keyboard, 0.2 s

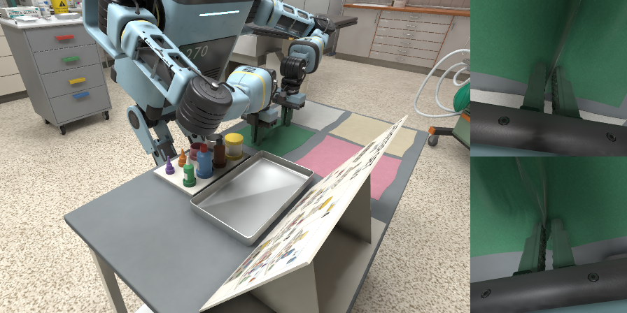R 85 459 815, -1 100 0, 78 0 -63, 9. L 207 459 965, 1 100 -1, -78 1 63, 10. Base. Camera 472, 1 54 84, 100 -3 0

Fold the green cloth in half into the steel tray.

L> x1
